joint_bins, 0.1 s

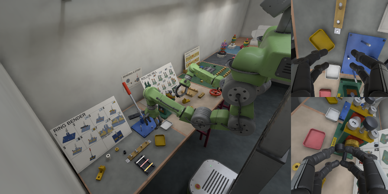R joints 8 -7 68 38 86 -122 18, 540 -85 114, 5 69 -72, 91 26 31, 19, tips 18 -16 147, 18 19 147, -18 8 144, -18 -7 143. L joints 14 -17 76 51 124 142 -63, 480 301 110, 0 0 -100, 99 13 0, 54, tips 19 34 147, 18 -35 146, -18 -34 146, -18 34 147. Torso joints 741. Base. Camera -21 799 841, 61 -55 -58, -71 -71 -7

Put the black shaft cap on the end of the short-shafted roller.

129 135 126 119 128 129 140 10 128 128 128 128 128 129 128 128 128 128 128 128 128 128 128 128 128 128 128 109 128 128 128 128 128 128 128 128 128 128 128 128 128 128 128 128
